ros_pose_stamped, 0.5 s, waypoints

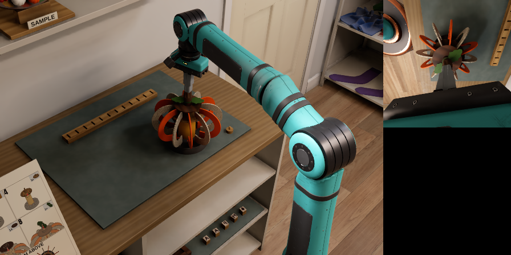R 658 -31 235, 1 0 -100, 93 37 1, 0. Base. Camera -365 741 1176, 60 -46 -65, -59 -81 3
pose: {position: {x: 0.6576, y: -0.0305, z: 0.2353}, orientation: {x: 0.563, y: 0.826, z: 0.002, w: 0.002}}
gripper: {position: 0.0000}
base: {forward: 0.0000, left: 0.0000, turn_left: 0.000}

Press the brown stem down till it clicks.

pose: {position: {x: 0.6591, y: -0.0307, z: 0.2398}, orientation: {x: 0.563, y: 0.826, z: 0.000, w: -0.001}}
gripper: {position: 0.0006}
base: {forward: 0.0000, left: -0.0001, turn_left: 0.000}
